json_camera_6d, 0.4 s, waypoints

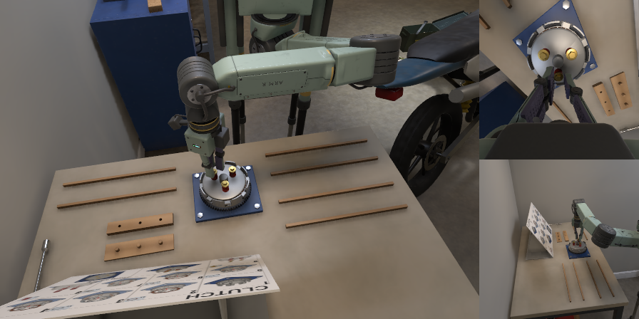R -66 19 712, 4 63 77, -38 72 -57, 17. Base. Camera 661, -4 -64 -77
{"arm": {"position": [-0.066, 0.019, 0.712], "rotation": [0.923, 0.275, -0.268, -0.382, 0.725, -0.573], "gripper": 0.017}, "base": [0.000, 0.000, 0.000]}

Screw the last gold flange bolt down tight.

{"arm": {"position": [-0.064, 0.018, 0.712], "rotation": [0.839, -0.440, 0.322, 0.543, 0.636, -0.548], "gripper": 0.017}, "base": [0.000, 0.000, 0.000]}
